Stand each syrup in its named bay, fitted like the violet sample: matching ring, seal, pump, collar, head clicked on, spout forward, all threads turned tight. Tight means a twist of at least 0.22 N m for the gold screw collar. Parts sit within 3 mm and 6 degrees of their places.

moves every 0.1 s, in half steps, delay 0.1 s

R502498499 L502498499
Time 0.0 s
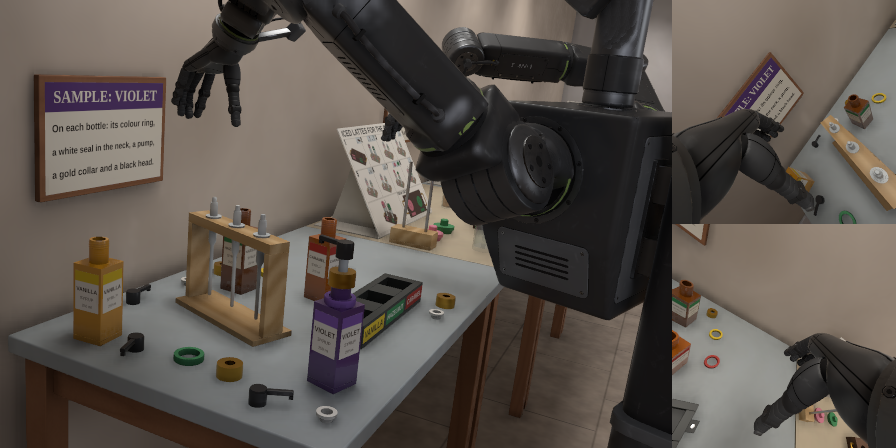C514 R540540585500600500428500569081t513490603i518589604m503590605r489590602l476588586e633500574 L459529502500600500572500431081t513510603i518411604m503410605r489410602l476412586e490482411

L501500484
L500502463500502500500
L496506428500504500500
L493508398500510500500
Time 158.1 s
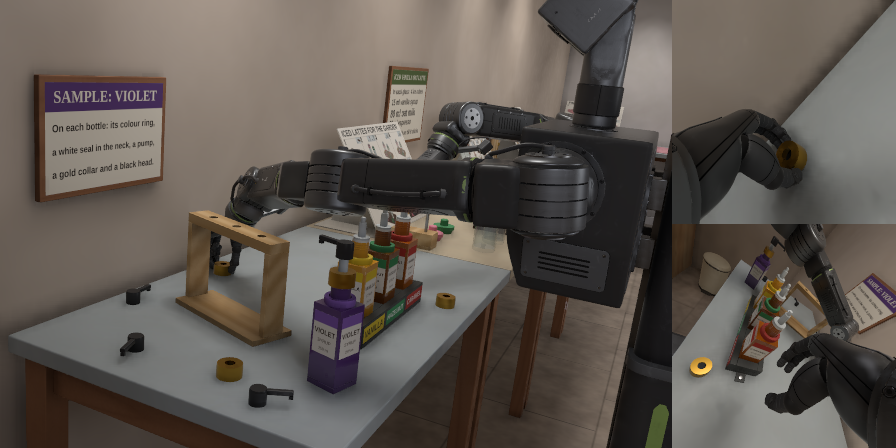C514 R551572580500600500422500437037t513515604i520564605m505564605r491534556l482533550e636534625 L455611578500600500581500442033t513484605i520437605m505439605r492466556l482467550e507549498

L503466497t500490498i499505499r500500497
L514440491500498500500t501489498i500506499l501500498
L534416477500494500500m500505498r500500498
L555404463500486500500t501488497i499507499m500506498r500500498l501500498
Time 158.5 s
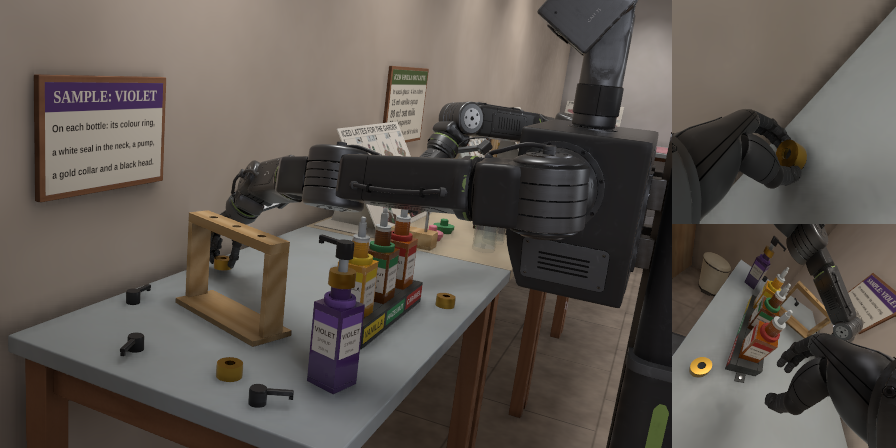C514 R551572580500600500423500437037t513515604i520564605m505564605r491534556l482533550e636534625 L455607578500600500581500442031t513481604i520438605m505439605r492466553l482467548e506546497

L576404452500480500500t501486497i499508499m500507498r500500498l500500498
L590410444500474500500t501484496i499509498r500500498l500500498
L599418439499472498500r500500498l500500498
L603424438499470498500t501482495i499511498m499509498r500500498e495420457
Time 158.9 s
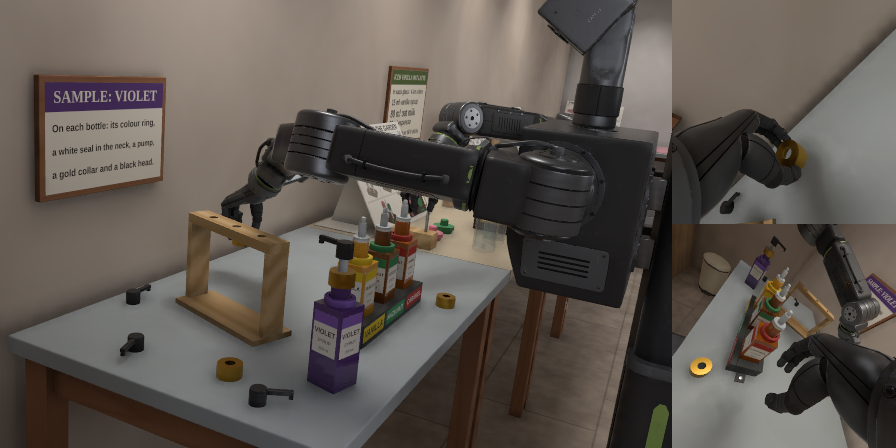C514 R551572580500600500423500437037t513515604i520564605m505564605r491534556l482533550e636534625 L466592572499600501587501450030t513481604i520438605m506439605r492466551l483467545e500533486

L605426437497470499500r500499498l500499499e511400471
L604428435497470499500e528378484
L604428435497468499500e545366490
L602428434497468499500e562362495
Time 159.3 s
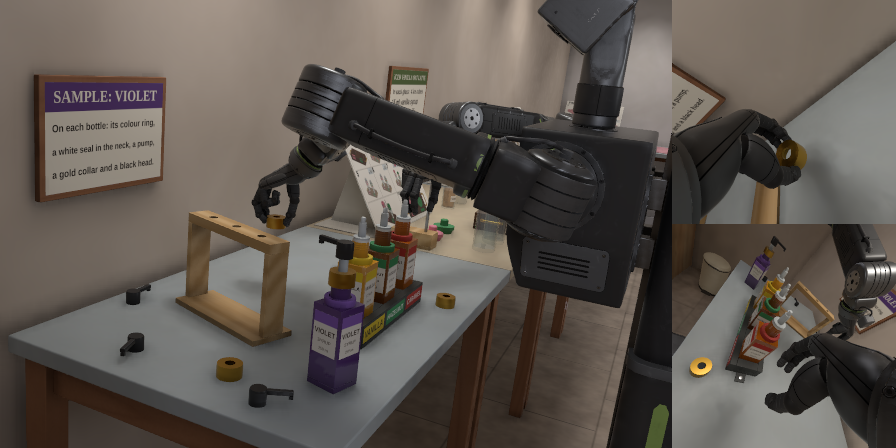C514 R551572580500600500423500437037t513515604i520564605m505564605r491534556l482533550e636534625 L483579562499600501594501465029t512481604i520439606m505439605r492466548l482466544e501518479

L602428434497468497500t502482495r499499499l500499499e578362498
L602428434497468497500e585374495
L604428435497470497500e595380493
L604430435497470499500e605388490
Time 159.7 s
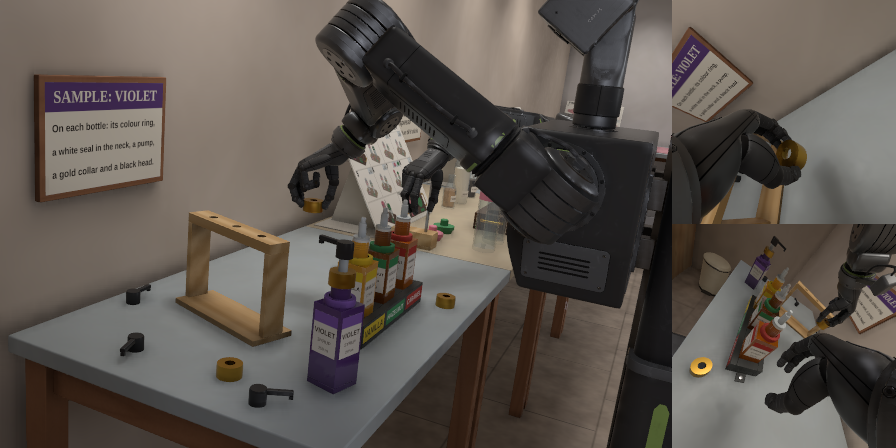C514 R551572580500600500423500437037t513515604i520564605m505564605r491534556l482533550e636535625 L500568552499600501598501482029t512481604i520439606m505439605r491465548l482465543e512495478

L604430435497470499500e605402486
L600438436497472499500e604416482
L595452440497476499500e588436479
L582478449497482499500e566458487
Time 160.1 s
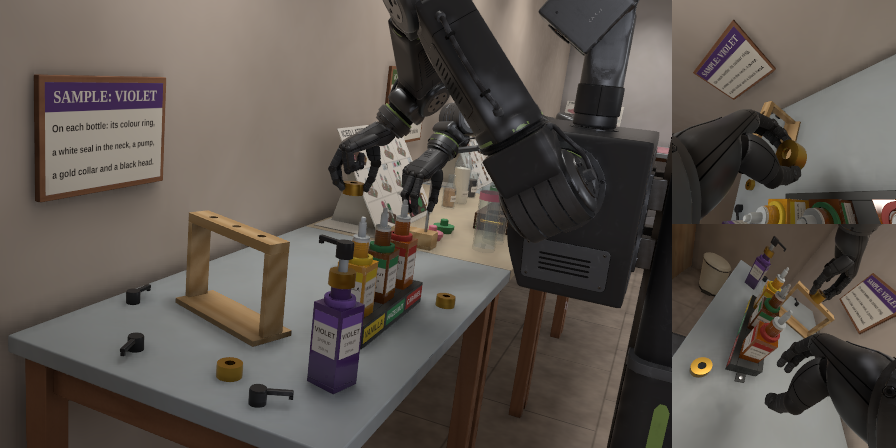C514 R551572580500600500423500437037t513515604i520564605m505564605r491534556l482533550e636534625 L517556542499600501600501499029t512481604i520439606m505440605r491465547l482465543e529478475

L561508461e539480501
L539528473
L520532484
L510526492
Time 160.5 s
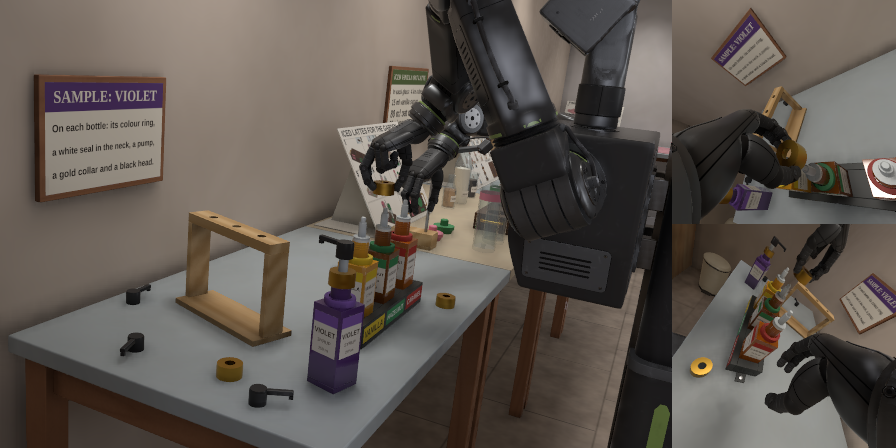C514 R551572580500600500422500437037t513515604i520564605m505564605r491534556l482533550e636534625 L528555536499600500600501506029t512481604i520439606m505440605r491465547l482465543e537472474

hold
hold
hold
hold
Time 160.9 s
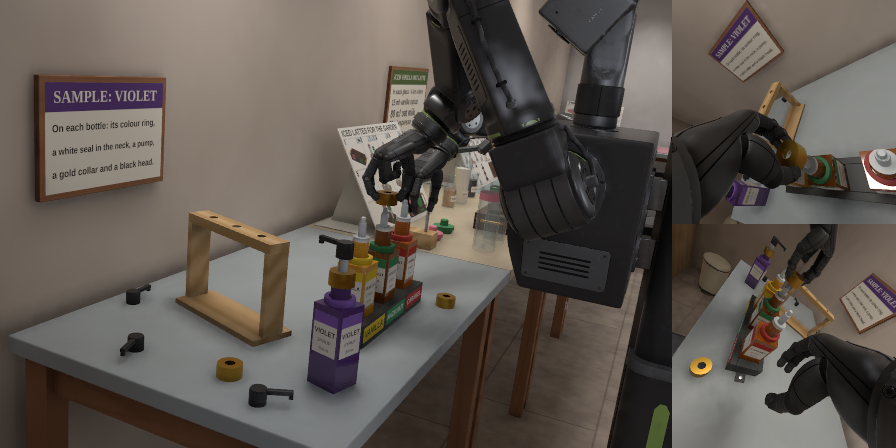C514 R551572580500600500423500437037t513515604i520564605m505564605r491534556l482533550e636534625 L529559535499600500600501507029t512481604i520439606m505440605r491465547l482465543e537473476

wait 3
L499500496
L499502496
L499506496501500497500
L501510496
L501510496
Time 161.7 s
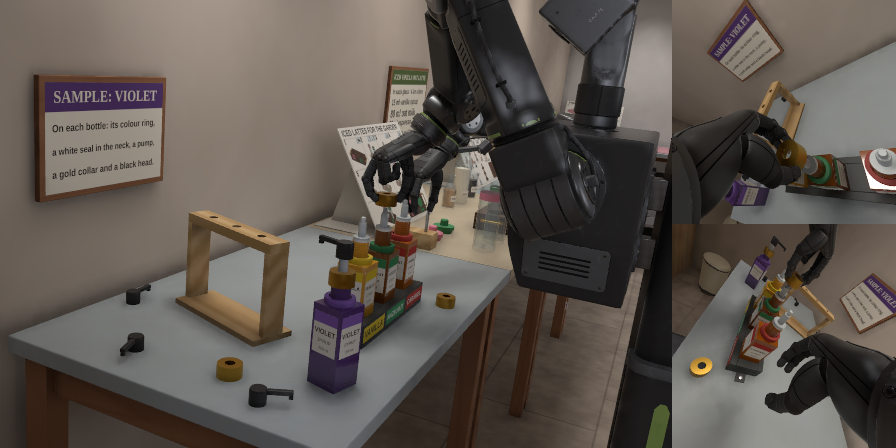C514 R551572580500600500422500437037t513515604i520564605m505564605r491534556l482533550e636534625 L529559535500600500600500507029t512481604i520439606m505440605r491465547l482465543e537473476

L501512497
L501512497
L501512497
L501512497
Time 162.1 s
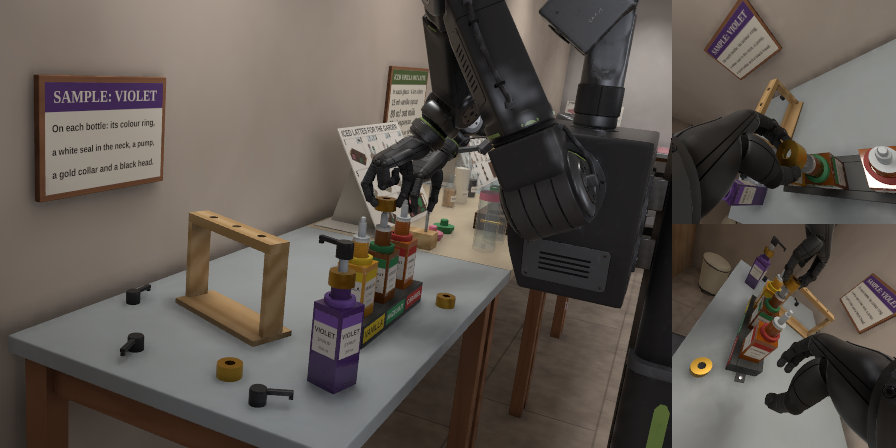C514 R551572580500600500422500437037t513515604i520564605m505564605r491534556l482533550e636534625 L529562535501600500600499507029t512481604i520439606m505440605r491465547l482465543e536474477

L501512497
L501512497
L501510497
L501510497
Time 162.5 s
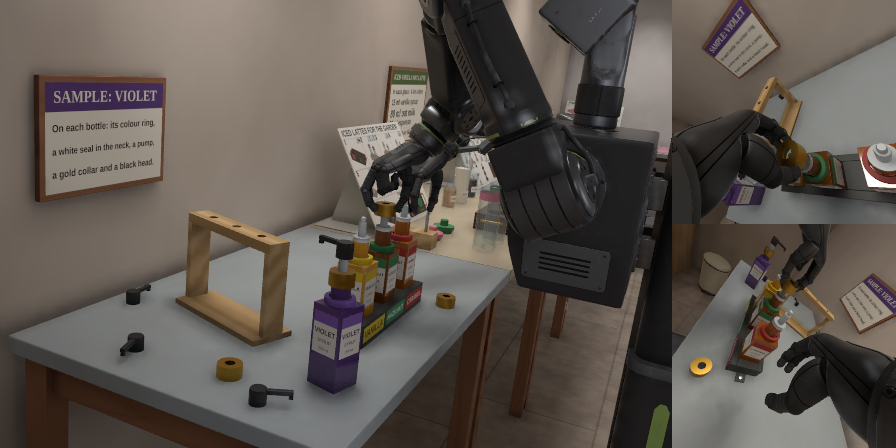C514 R551572580500600500422500437037t513515604i520564605m505564605r491534556l482533550e636534625 L529564535501600500600499507029t512481604i520439606m505440605r491465547l482465543e536474478

L501512497
L501512497
L501510497
L501508496
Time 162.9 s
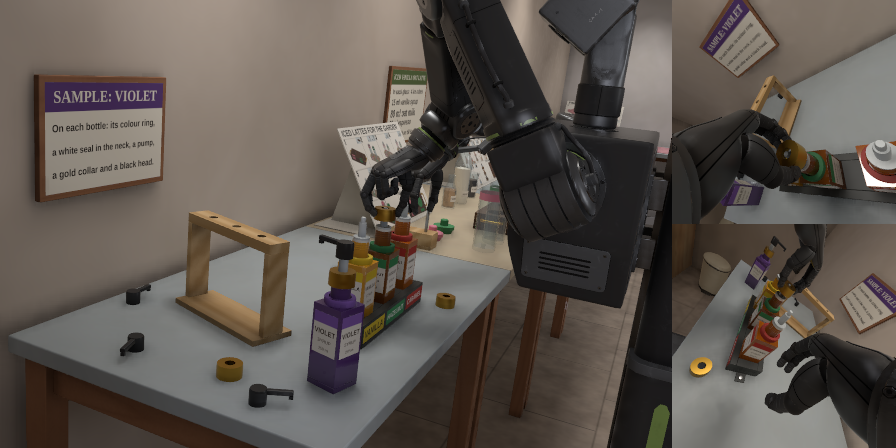C514 R551572580500600500422500437037t513515604i520564605m505564605r491534556l482533550e636534625 L529566535501600500600499507029t512481604i520439606m505440605r491465547l482465543e536475479

L501508496
L501506497
L501508497
L501508497
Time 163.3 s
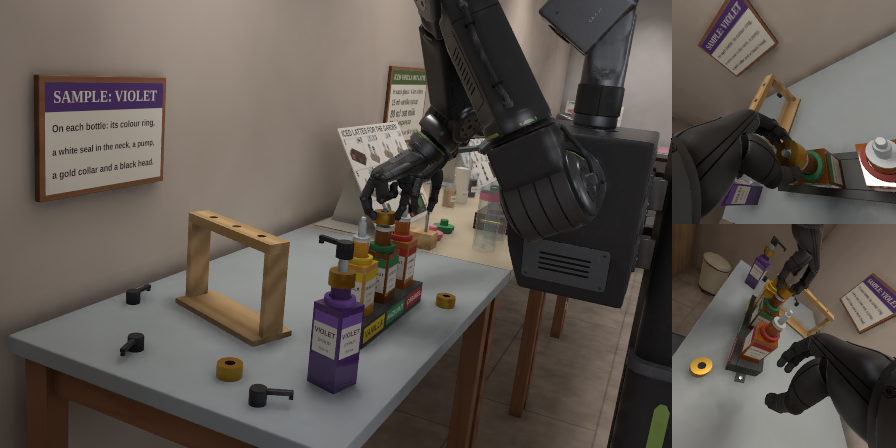C514 R551572580500600500422500437037t513515604i520564605m505564605r491534556l482533550e636534625 L529567535501600500600499507029t512481604i520439606m505440605r491465547l482465543e535475480

L501510497
L501510497
L501512497
hold
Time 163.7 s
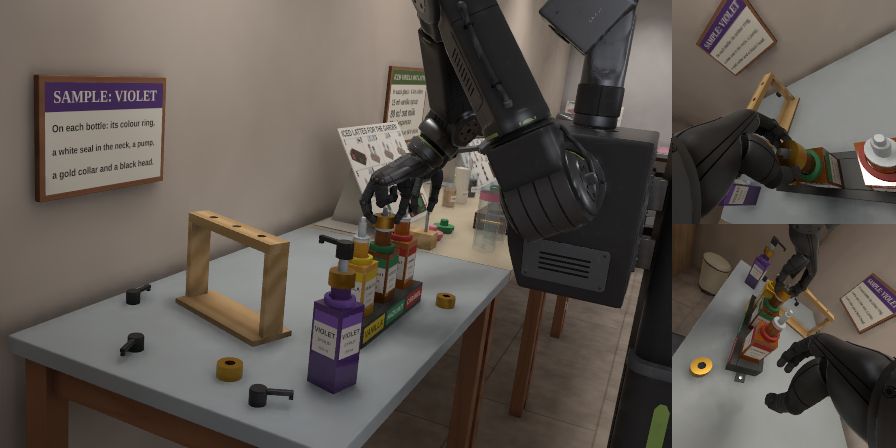C514 R551572580500600500422500437037t513515604i520564605m505564605r491534556l482533550e636534625 L529569535501600500600499507029t512481604i520439606m505440605r491465547l482465543e535476481

L501506497t501482496m501509497r500499499
hold
hold
hold
L499500498500546500500e465510468
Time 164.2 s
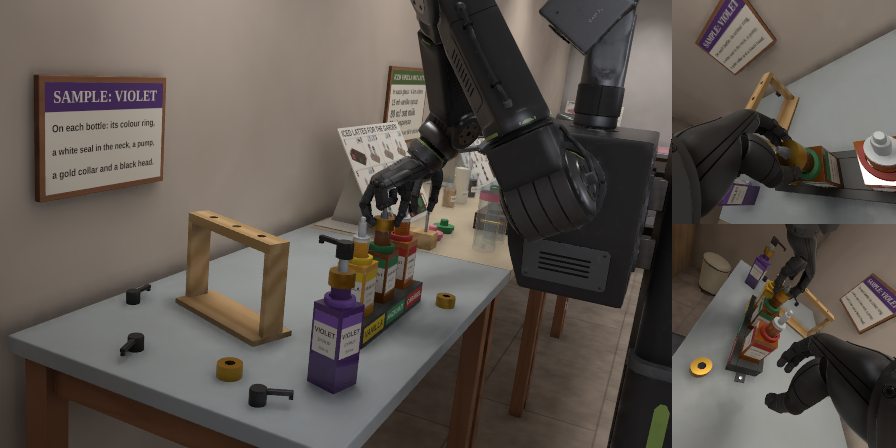C514 R551572580500600500423500437037t513515604i520564605m505564605r491534556l482533550e636534625 L529570535500600500600500507029t512481605i521439606m506440605r491464547l482465543e535476482

L499502498500592500500e415530428
L499502498502626499500
L499502496502638499500
L499502498503644501500
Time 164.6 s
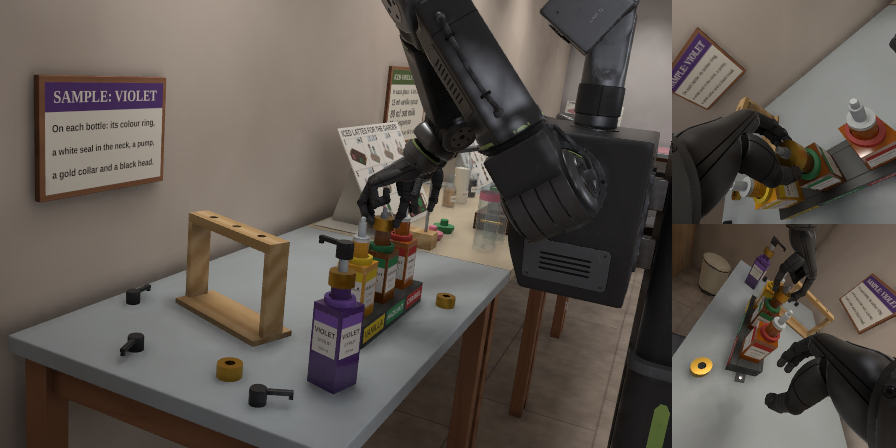C514 R551572580499600500422500437037t513515604i520564605m505564605r491534556l482533550e636534625 L529570535501600499591499459029t512482605i520439605m506440605r491464547l482465543e526479473

L502502499503638501500t501486497i498507498m500505498e434552386
L502502499503598501500t500495499i499502499m500502499
L501500497503546501500t500501500i500499500m500499500
L501500497503476501500t500501500i501499500m500499500
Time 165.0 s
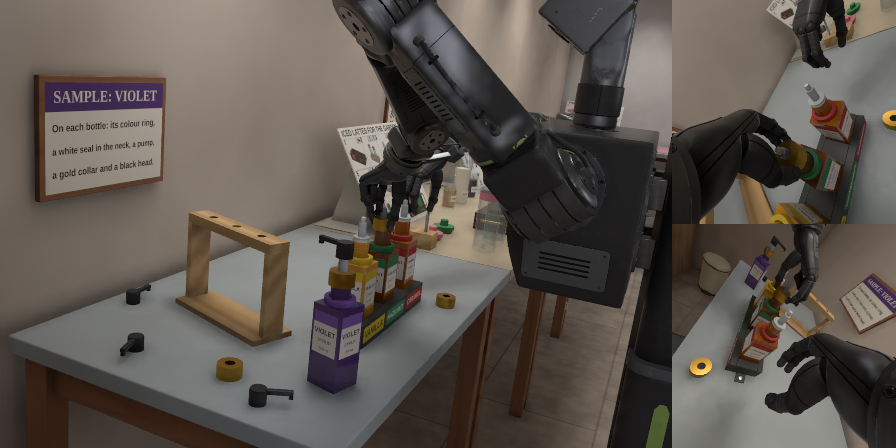C514 R551572580500600500422500437037t513515604i520564605m505564605r491534556l482533550e636534625 L529570535500600499544499410031t512482605i520438605m506439605r491464547l482465543e514487455

L502500499500420500500t500502500i501498500m500498500e527476563
L502500499500384500500t500502500i500498500m500498500
L502498499501366502500t501506500i500495500m500495500r500501501l500500501e561462618
L501498497501360502500t501504500i499497500l501502502
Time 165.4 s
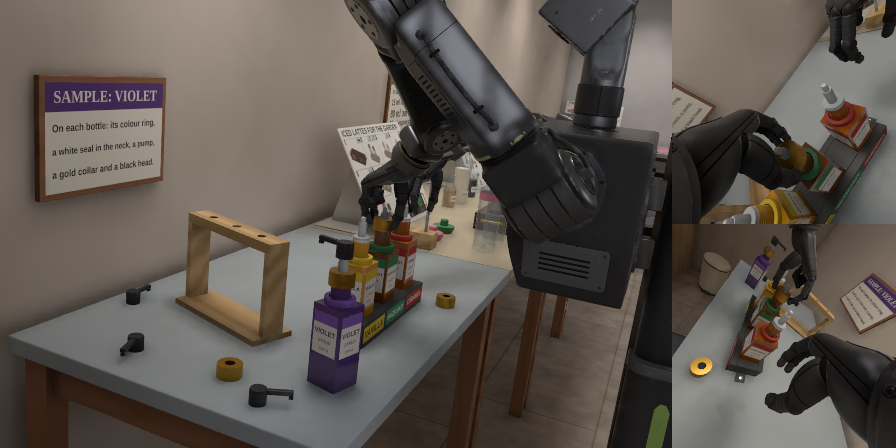C514 R551572580500600500422500437037t513515604i520564605m505564605r491534556l482533550e636535625 L529571535501600499577498437036t512485605i521436605m506437605r491464547l482465543e517485462

L503498497499358503500m500498500r500502505l500502504e587468620
L503498497499358503500r500501504l500501503e569490609
L503498497499358503500t500495500i500503500m500502500r500501507l500500505
L503498497499358503500t500494500i500505500m500505500e545514584
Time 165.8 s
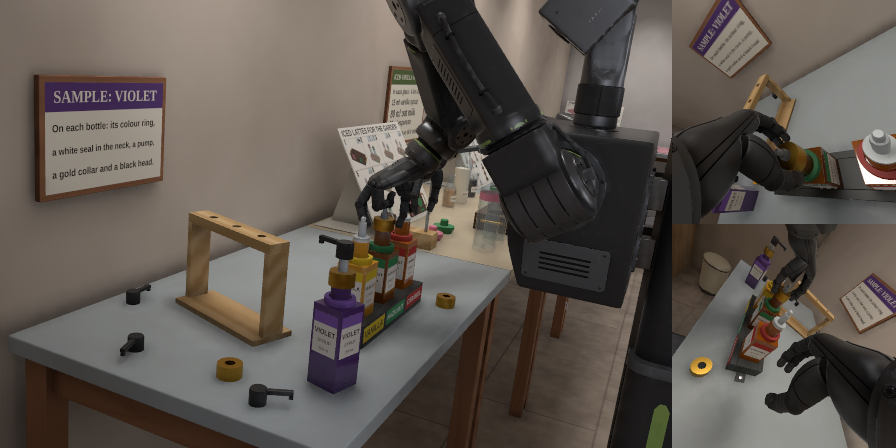C514 R551572580500600500422500437037t513515604i520564605m505564605r491534556l482533550e636534625 L528570535501600500599499513042t513488605i520433605m506434605r491466552l482467547e528480481

L503500497498366501500i500505500r500500503e559506575
L501498497498404501500t500500499i500505500m500504500
L502498499501456502500i500504500m500504500
L501498497500526500500t501493499i500502500m499502500r500500499e484504491
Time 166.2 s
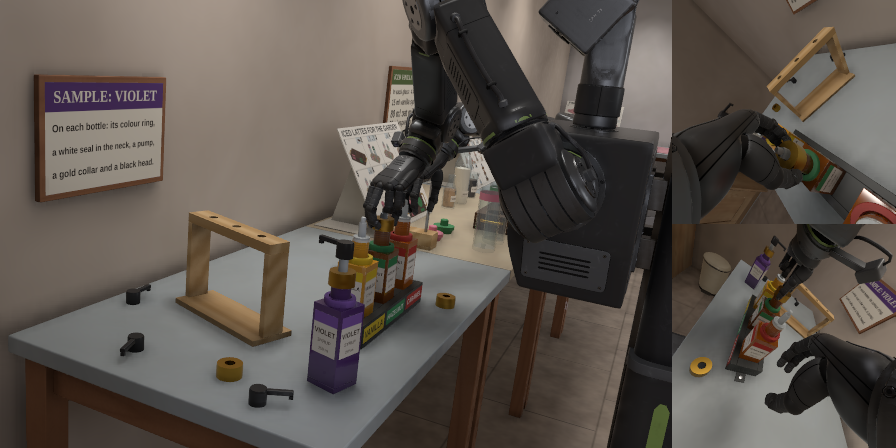C514 R551572580500600500423500437037t513515604i520564605m505564605r491534556l482533550e636534625 L529570535500600500569500572034t512485604i520439605m506439605r492466556l482467550e536481493

L501500496500584500500t501485498i499504499m499504499r500500498l500500498e446510462
L501500497500620500500t502480496i499507498m500506498r500500497l501500498e458492443
L499500498503636501500t500482496m500507497e477478430
L501500497503642501500t500482495i499509498m500509497r500500498l501500498
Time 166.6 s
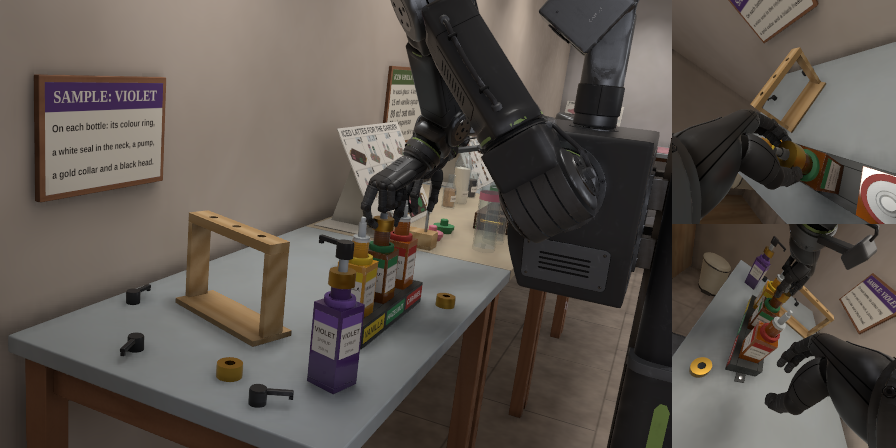C514 R551572580500600500423500437037t513515604i520564605m505564605r491534556l482533550e636534625 L528571535501600500594500535030t513482604i520440605m505440605r492466553l482467548e532481488

L503500497500644500500r500500498e438506399
L503500497500644500500t500482496m500508498r500500498l500500498
L501498497500644500500r500500498l500500498
L501498496502644499500
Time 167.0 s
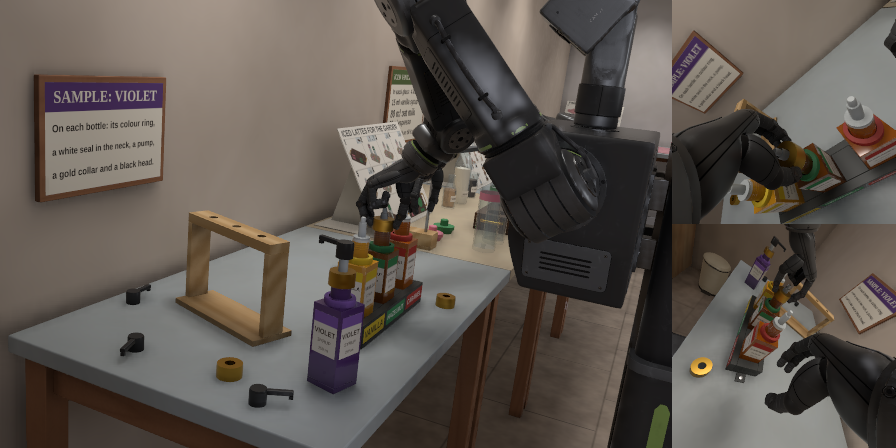C514 R551572580500600500422500437037t513515604i520564605m505564605r491534556l482533550e636534625 L529571535501600499589499455030t513482604i520440605m505440605r492467551l482467546e524481473

L502498495503636501500t499486497i500506499m500506498r500500499e441548383
L501498496504598501500t500495499i500502499m500502499
L501498496504546501500t500501500i500499500m500499500r500500501l500500501
L499498498502476499500t500502500m500499500e505494515
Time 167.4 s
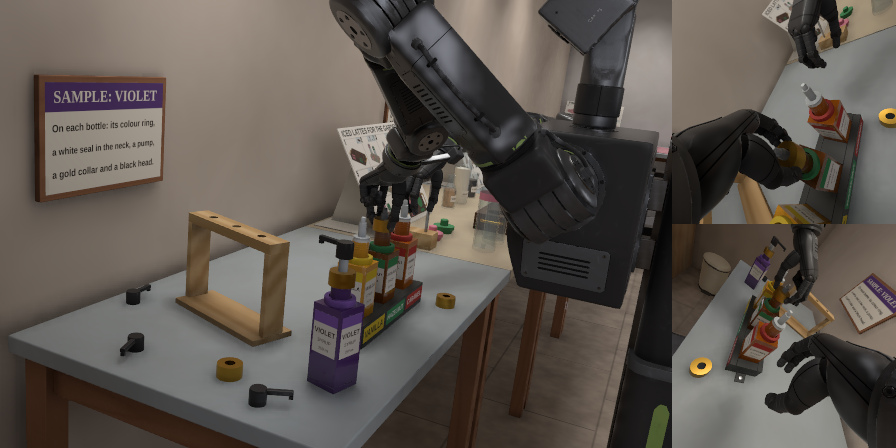C514 R551572580500600500422500437037t513515604i520564605m505564605r491534556l482533550e636535625 L529571535500600499541499409031t513483604i520439605m505439605r492467550l482467545e514488455

L502498499500418500500t499502500i499499500m500499500
L502498499500380500500t499502500i499498500m500498500e548460604
L502500499501362502500t500504500i500496500m500496500
L499500498501356502500i500497500m500497500e568468624
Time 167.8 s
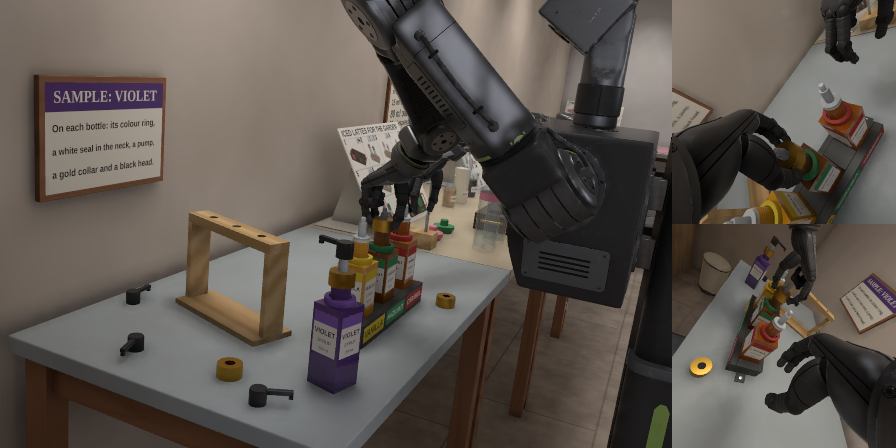C514 R551572580500600500422500437037t513515604i520564605m505564605r491534556l482533550e636534625 L529571535502600500576499434036t513485604i519437605m505437605r492467551l482467546e516485461

L501500497499356503500r500500502l500500501e588468621
L503498497499356503500i500499500m501499500r500499503l501501502e569490609
L503498497499356503500t500496500i500503500m501502500r500499504l500501504
L503498497498356501500t500494500i500505500m501505500l500500503e546514586
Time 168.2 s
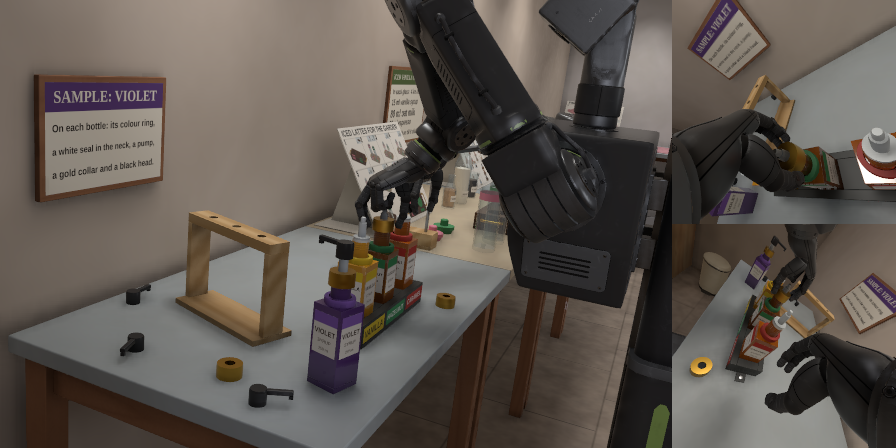C514 R551572580500600500422500437037t513515604i520564605m505564605r491534556l482533550e636534625 L528571535501600501599499511041t513488604i520434605m505434605r492466553l482467547e528480480

L502500495498364501500m500505500r500500502e561504576
L503498497498402501500t500495500i500505500m500505500
L504498499498454501500t500497500i500501500m500501500
L501498497500524500500t501490498i500504499m500503499r500500498l500500499e484504491
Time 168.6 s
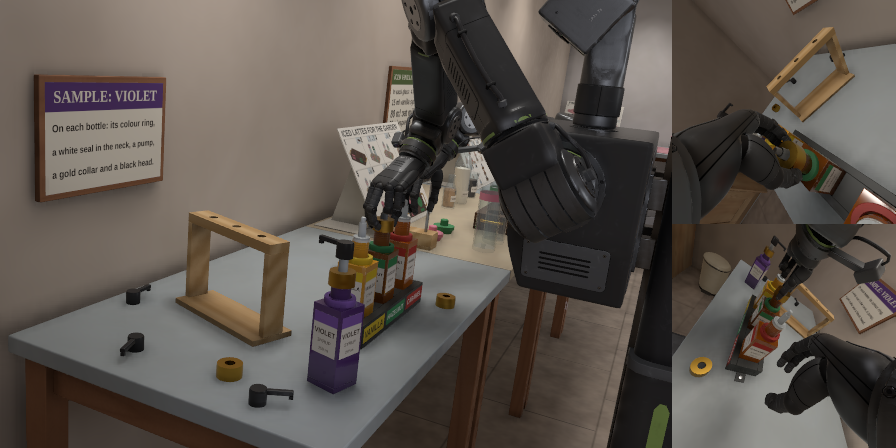C514 R551572580500600500423500437037t513515604i520564605m505564605r491534556l482533550e636534625 L529571535500600500570500572032t512484605i520439605m506439605r492466556l482467550e536481493

L499500498500582500500t503483496i499507498m499506497l501500498e448510461
L499500498502620499500t503482495i499508498m499507497r500500497e459492440
L501500497502636499500t501482496i499510498m500509498l501500498e479476429
L503498497503642501500m500508498r500500498l500500498
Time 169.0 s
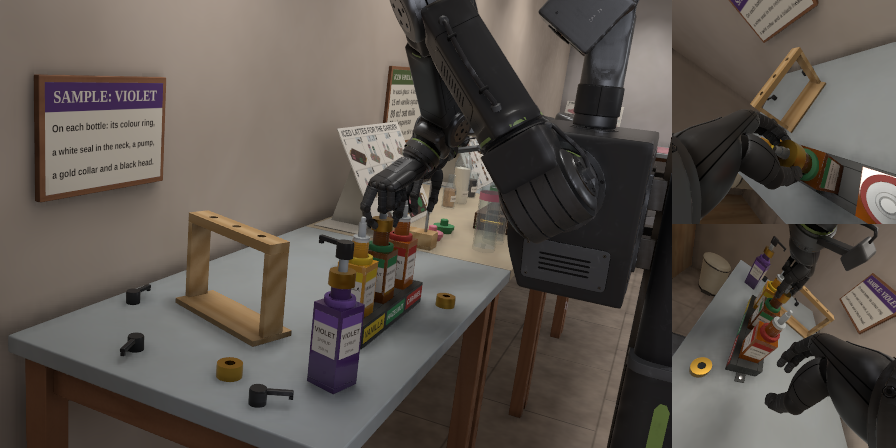C514 R551572580500600500423500437037t513515604i520564605m505564605r491534556l482533550e636534625 L528571535501600500594499535030t514482604i519439605m505440604r492466553l483467548e531482488

L505498496500644500500r500500498l500500498e439504401
L503500497500644500500r500500498l500500498
L501500497500644500500
L501500496502644499500r500500498l500499498
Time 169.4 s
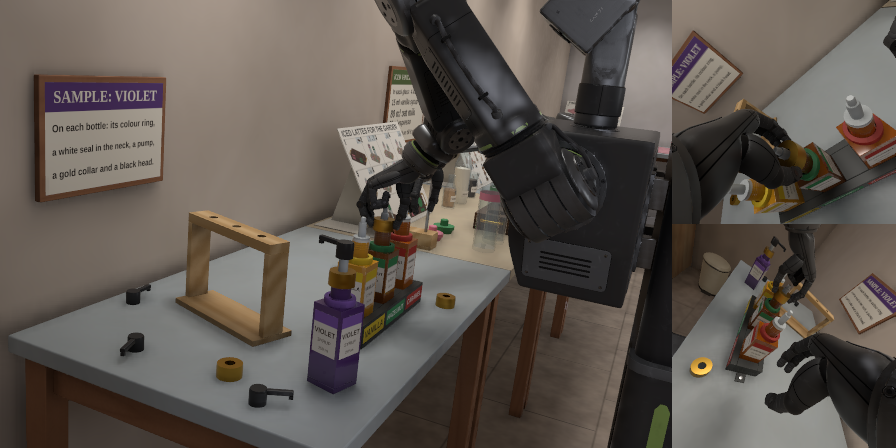C514 R551572580499600500422500437037t513515604i520564605m505564605r491534556l482533550e636534625 L529571535501600499589499455030t513482604i520439605m505441605r492466551l482467546e524480473

L502498495503636501500t500486497i499507499m500505499l500500499e441548383
L501498497504596501500t500495500i500502500m500502500r499500500
L501498497504544501500t500501500i500499500m500499500r500500501l500500501
L501498497502474499500t500502500l500500501e505494515
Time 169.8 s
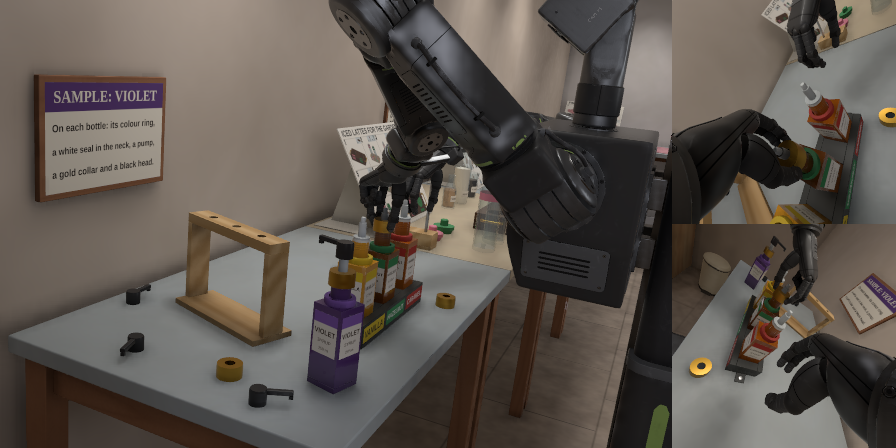C514 R551572580500600500422500437037t513515604i520564605m505564605r491534556l482533550e636534625 L529571535500600500540500409031t513483605i520438605m505440605r492466550l482467544e514488455

L501500497499418498500t500502500i500499500m500498500
L502498499500380500500t500502500i500498500m500498500e547462602
L502500499500362500500t500504500i500496500m500496500r500500501l500500501
L500498500501356502500m500496500r500500503e570468626
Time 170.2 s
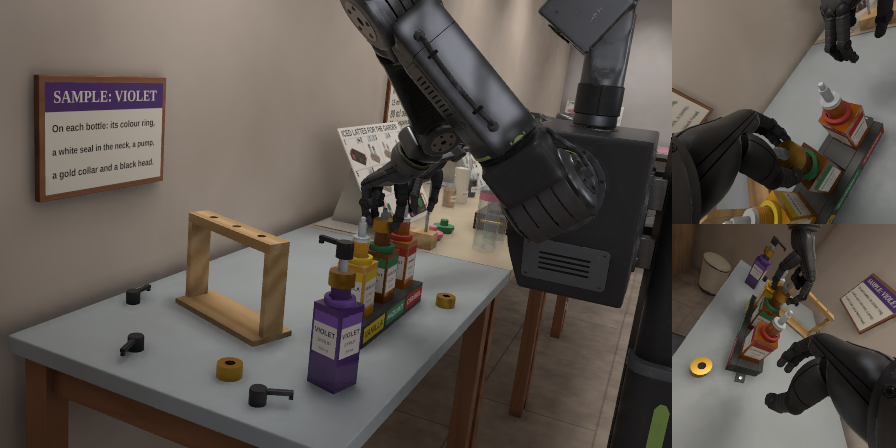C514 R551572580500600500422500437037t513515604i520564605m505564605r491534556l482533550e636534625 L529571535501600500575499434036t513485605i520436605m505437605r492466550l482467545e516485461

L501498497499356503500l500500501e589468623
L501498497499356503500r500499503l500500501e570488611
L503498497499354503500t500495500i500503500m501503500r500500503l500500504
L503500497499354503500t500494500i500505500m501505500e546514588
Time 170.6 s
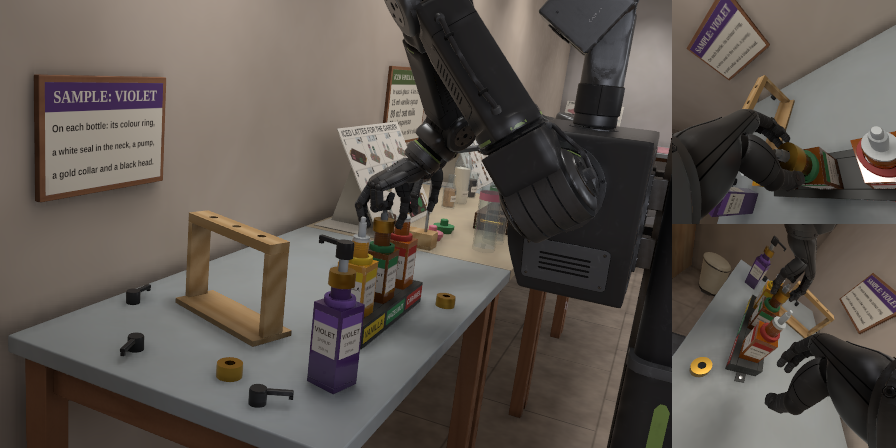C514 R551572580500600500423500437037t513515604i520564605m505564605r491534556l482533550e636534625 L528571535501600500599499510042t513488605i520434605m505434605r492466554l482467547e528480480

L503500497498362501500i500505500m500505500e561506576
L503498497498400501500t500500499i500505500m500505500
L504498499t500497500i500501500m500501500
Lt501490498i500503499m500503499r499500498l501500499
